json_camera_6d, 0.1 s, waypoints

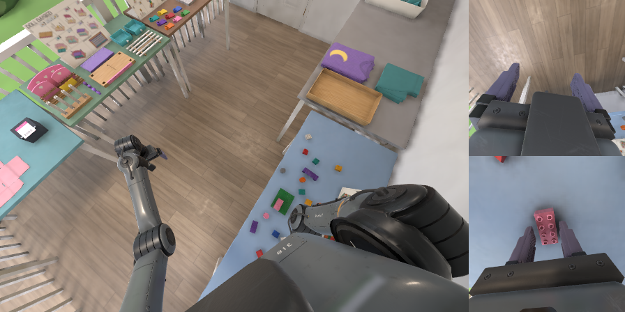R 143 642 771, 0 32 95, 97 23 -8, 44. L -397 30 784, 0 32 95, 85 -50 17, 94. Base. Camera 1731, 0 -32 -95
{"right": {"position": [0.143, 0.642, 0.771], "rotation": [0.242, -0.919, 0.312, 0.970, 0.229, -0.079], "gripper": 0.044}, "left": {"position": [-0.397, 0.030, 0.784], "rotation": [-0.531, -0.801, 0.274, 0.847, -0.503, 0.172], "gripper": 0.094}, "base": [0.000, 0.000, 0.000]}

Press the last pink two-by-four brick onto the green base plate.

{"right": {"position": [0.143, 0.647, 0.785], "rotation": [0.234, -0.920, 0.315, 0.972, 0.221, -0.076], "gripper": 0.044}, "left": {"position": [-0.397, 0.030, 0.783], "rotation": [-0.531, -0.802, 0.274, 0.847, -0.503, 0.172], "gripper": 0.094}, "base": [0.000, 0.000, 0.001]}
